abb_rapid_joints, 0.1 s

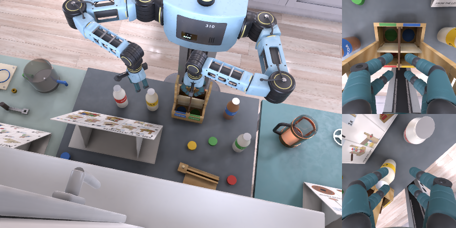R joints 96 74 -91 141 -85 92 25, 323 -225 204, 0 0 -100, -75 -67 0, 36, tips 19 -26 131, 19 26 131, -19 26 131, -19 -26 131. L joints 93 23 -90 126 -88 90 13, 293 16 191, 0 2 -100, -1 -100 -2, 20, tips 19 18 131, 19 -18 131, -19 -18 131, -19 18 131. Torso joints 715. Base. Camera 861 25 1286, -37 -7 -93, -21 98 1
T_ROB_R: MoveAbsJ [95.7,73.9,-90.5,140.5,-85.5,91.7,24.9], vmax, fine, tool0;
T_ROB_R: g_MoveTo 35.8;
T_ROB_R: Set_thumb [18.6,-26.0,131.3];
T_ROB_R: Set_index [18.6,26.0,131.3];
T_ROB_R: Set_middle [-18.6,26.0,131.3];
T_ROB_R: Set_ring [-18.6,-26.2,131.3];
T_ROB_L: MoveAbsJ [92.7,22.6,-90.1,126.2,-87.6,90.2,13.1], vmax, fine, tool0;
T_ROB_L: g_MoveTo 19.8;
T_ROB_L: Set_thumb [18.6,17.7,130.7];
T_ROB_L: Set_index [18.6,-18.3,130.6];
T_ROB_L: Set_middle [-18.6,-18.3,130.6];
T_ROB_L: Set_ring [-18.6,18.0,130.6];
Set_torso [714.6];
Set_base [0.0,0.0,0.0];

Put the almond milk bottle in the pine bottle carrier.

T_ROB_R: MoveAbsJ [95.3,77.2,-90.3,139.6,-86.0,92.2,32.3], vmax, fine, tool0;
T_ROB_R: Set_index [18.6,26.2,131.3];
T_ROB_R: Set_middle [-18.6,26.2,131.3];
T_ROB_L: MoveAbsJ [98.3,23.6,-82.1,124.2,-77.1,96.4,13.8], vmax, fine, tool0;
T_ROB_L: g_MoveTo 33.2;
T_ROB_L: Set_thumb [18.6,25.2,130.7];
T_ROB_L: Set_index [18.6,-25.8,130.6];
T_ROB_L: Set_middle [-18.6,-25.8,130.6];
T_ROB_L: Set_ring [-18.6,25.5,130.6];
Set_base [0.1,0.0,0.0];
